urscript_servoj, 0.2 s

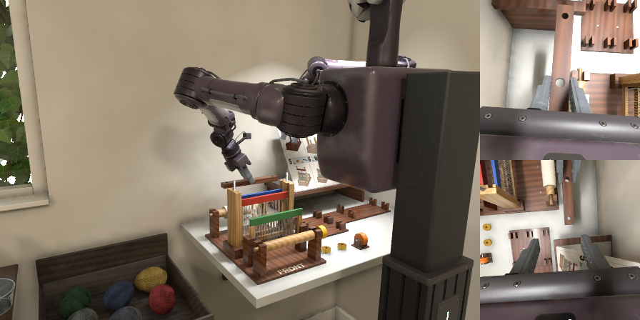R joints 115 39 -102 94 -71 26 -119, 536 -98 337, 8 34 -94, 100 0 9, 60. L joints 102 30 -121 81 -37 33 -118, 577 55 185, -1 -54 -84, -100 2 -1, 25. Torso joints 743. Base. Camera -530 713 537, 85 -48 -21, -49 -87 0
servoj([2.0031, 0.6725, -1.7825, 1.6492, -1.2425, 0.4502, -2.0816]) # right
rq_move(116) # right
servoj([1.7833, 0.5255, -2.1131, 1.4122, -0.6483, 0.5699, -2.0681]) # left
rq_move(196) # left
set_torso([0.743])
set_base([0.000, 0.000, 0.0000])

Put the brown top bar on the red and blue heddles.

servoj([1.8803, 0.6566, -2.0868, 1.6154, -0.7070, 0.5345, -2.0223]) # left
rq_move(255) # left
